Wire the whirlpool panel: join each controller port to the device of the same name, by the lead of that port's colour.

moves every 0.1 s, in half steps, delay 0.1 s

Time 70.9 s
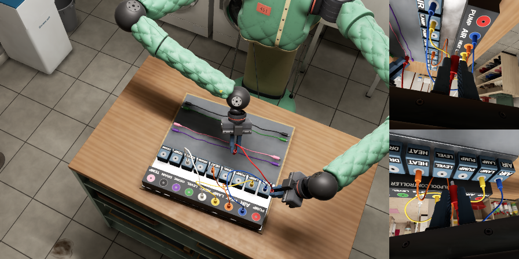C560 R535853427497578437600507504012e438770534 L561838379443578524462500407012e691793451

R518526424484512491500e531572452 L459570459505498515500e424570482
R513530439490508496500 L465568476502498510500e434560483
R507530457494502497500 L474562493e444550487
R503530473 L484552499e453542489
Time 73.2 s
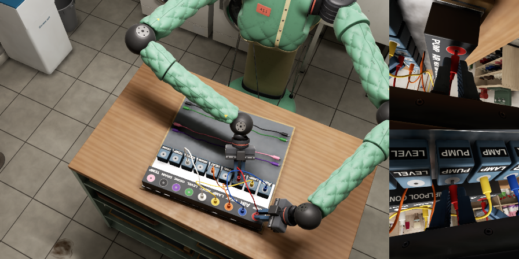C560 R538869408497570429600500496012e446789523 L551866371434571526463500407012e676812448

R499524504e511518488 L500524503
R499528501 L497528503
R499528501 L497526503
L497526503
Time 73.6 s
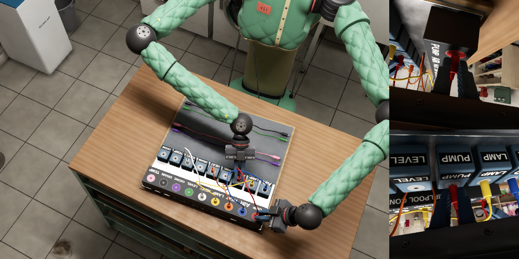C560 R538871409497568427600500496012e446791522 L552868371433570526463499407012e676814448

hold
hold
R499508504 L499508504
R499500504506500500515 L499498504498500496515
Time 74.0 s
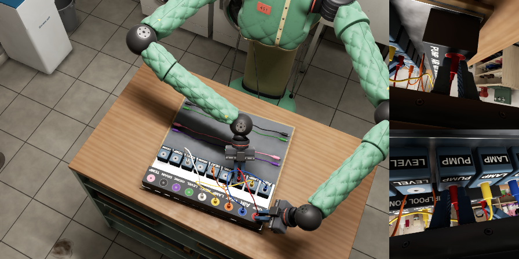C560 R538871409497569427600500496012e446791522 L552868371433569527463500407012e675815448

L499496504
hold
hold
hold
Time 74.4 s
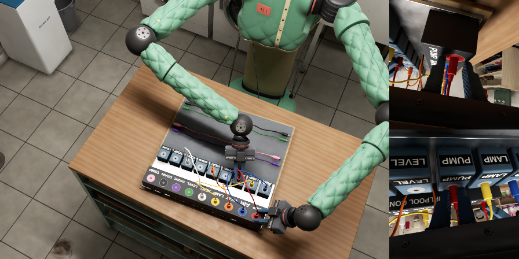C560 R538871409497570429600500496012e446790523 L551868370434570526463500407027e676814448

hold
R500492506 L503492503
R502484515 L513482498
R501472528 L524464495
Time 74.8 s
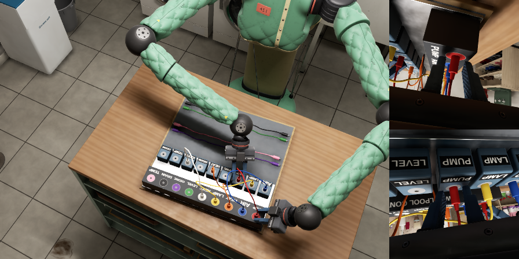C560 R538871409497570429600500496027e446790523 L552867371434571526463500407027e677813448

R496460545e488478513 L537442499e504482498
R491452560501498501500 L544426505e511472500
R483452574506496503500 L550414522498500493500e528460505
R478456580513492507500 L548416542495500487500e534456507
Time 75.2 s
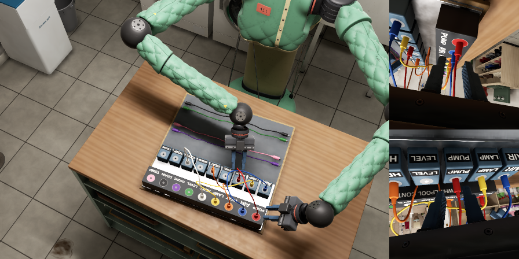C560 R537863419497571429600501497027e442784527 L560855370434571526463500407027e683808449

R472468580519486512500 L541430559492500479500
R469466575523480516500 L534436567490500475500e530442512
R466484572528478517500 L528458572489502471500e525450512
R467482565528478517500 L525464570489502471500e517454511
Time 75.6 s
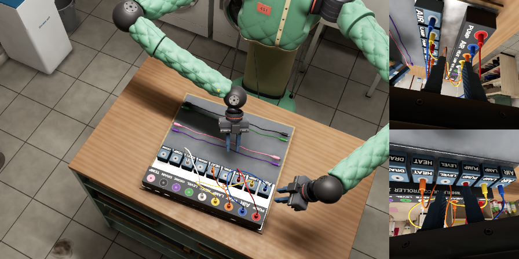C560 R531857435497579439599510508027e435773536 L569842382446581521463500407027e695796453

R469484561528480517500 L521474568490500472500e507456507
R468490561529480519500 L521480571490500472500e505458507
R467488559528480517500 L519480574489500471500
R466490561528480517500 L519484577488500472500
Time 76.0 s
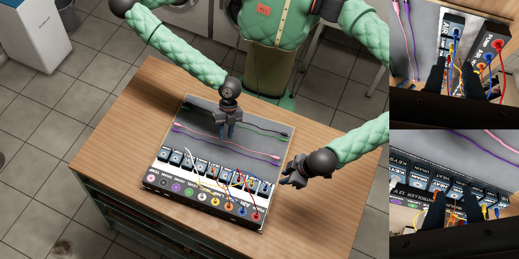C560 R525854447495589456595519526027e433762543 L574837397464592514463500407027e701785456

R464494562528480517500 L516490580490502472500
R464494562528478517500 L514494579490502472500e490466502
R463496561528478517500 L514500579489500471500
R463498561528480517500 L515500579489500471500
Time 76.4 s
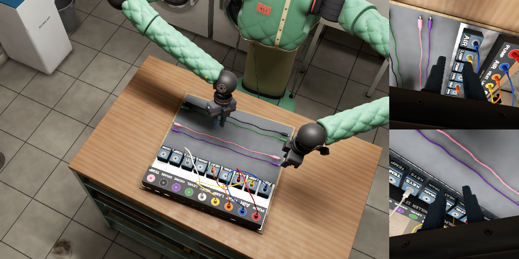C560 R517853460489595472587523544027e431757549 L577836412483598506463499407027e703777459

R463498561528480517500e503484506 L513504577490500472500
R464500559528480517500 L512510579490500472500
R464502559528480517500 L512514579489500471500e466476490
R461506560528478517500 L512518576489500471500e459474489
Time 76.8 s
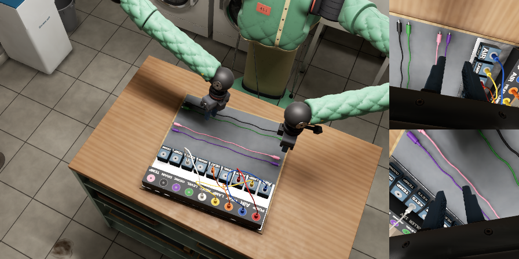C560 R510853472480597489576523561027e430753553 L580838428503600498463499407027e702771459

R463508558528478517500 L509522573490500472500e453478486
R464510557526480519500 L510526572489500471500
R465510552526480519500 L510532569489500471500
R465514552528480517500 L508538565489500471500
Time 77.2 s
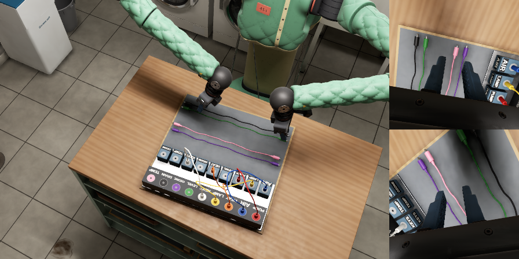C560 R502856483468595503563519576027e430751554 L583843443524597490463499407027e695766458

R468518552529478519500 L507542561490500472500
R469522548526480519500e517500475 L505546554489500474500e425498478
R469530548526480519500 L506558552490500472500e417506475
R471538544525480517500 L506566546489500474500e413518474
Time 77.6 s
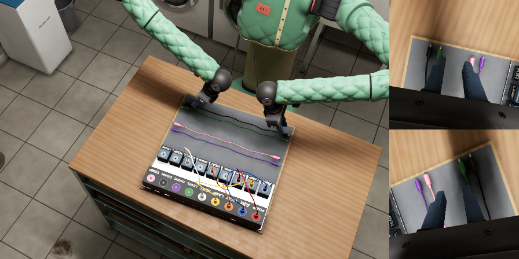C560 R495860493455588516549510587027e432750552 L584853455542589482463499407027e682764454

R477546536520484513500 L506572535492500479500e421530476
R484548523514488508500e496556472 L502572524495500485500
R492544514509494505500e484572479 L503564514497500492500
R498540509e488562481 L500552508498500496500
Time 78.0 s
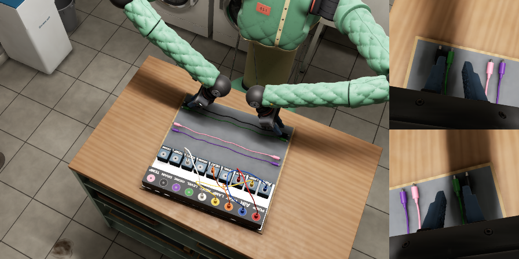C560 R491870500446581522538501592027e434754547 L585868461554581478462500407027e667768450

R500528506e499536483 L502536504
R503518503e502522486 L500522503
R501508501 L503512503
hold
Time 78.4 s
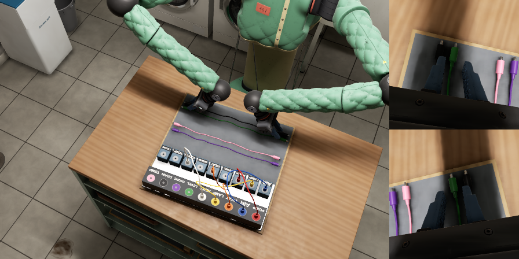C560 R491876500445581522538501592027e432762545 L585876461555580478462500407027e664772448

R500498503
L499498501
hold
hold
R503498500
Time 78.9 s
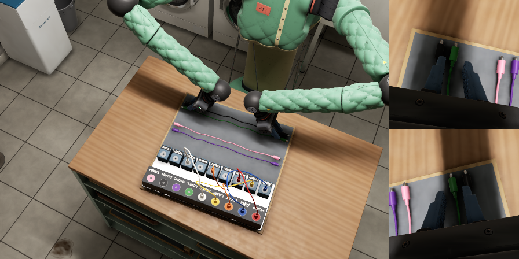C560 R491876500445581522538501592027e432762545 L585876461555580478462500407027e663773448

L501498501
hold
hold
hold
R489504503505498510490 L514504497495502490492
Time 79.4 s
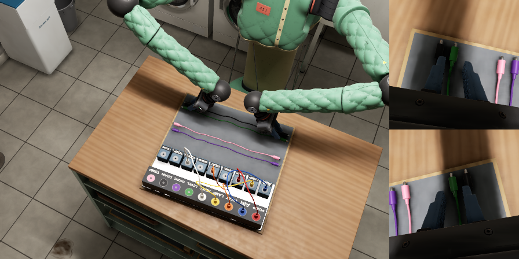C560 R491876500445581522538501592027e432762545 L585876461555581478462500407027e663773448

R478512507508498518500 L525512493491504483500
R476514508508498518500 L527514492492504482500
R479510508506500517500 L522512493492502485500
R488514508 L514514497495500490500
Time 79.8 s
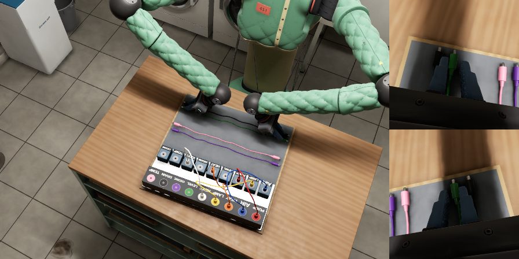C560 R487879501438574525537500593017e435763541 L589878460561574473461500408019e660773447

R495520506502500504500 L507520501
R499520504 L503520500
R500518503 L501518501
R501510501 L501512501
